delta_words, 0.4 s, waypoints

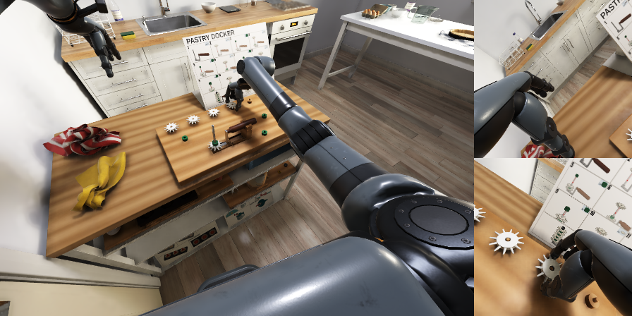R -17 476 676, -16 98 -14, -61 1 80, 21, tips 16 20 123, 26 71 125, 6 44 68, -13 40 60. L -386 242 557, 0 100 0, 31 0 -95, 96, tips 17 13 122, 29 -106 123, 6 -107 125, -18 -107 121. Camera 522, 0 79 61, 100 0 0

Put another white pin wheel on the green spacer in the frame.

R left 7 up 43 near 22 ccw 3 close 14t501503500i500497500m500500500r500501500 L right 0
